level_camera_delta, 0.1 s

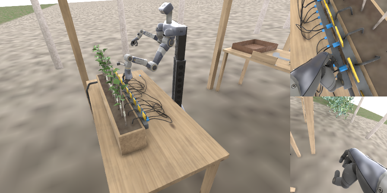R -193 633 2356, -7 96 -29, -97 0 25, 16, tips 17 25 106, 17 69 107, 7 44 74, -10 40 66, -21 39 60. L -242 703 1370, -48 81 34, -40 -54 74, 11, tips 17 -29 106, 18 -66 107, 6 -44 68, -10 -41 61, -22 -40 55. Base. Camera 854, -3 55 84, 100 5 0

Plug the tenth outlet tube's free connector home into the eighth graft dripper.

R499500500500500500500t500500500i500501501m500500500r500500500l500500500 L505500502502498498501t500500500i500500500m500500504r500501505l500500502 B500500500
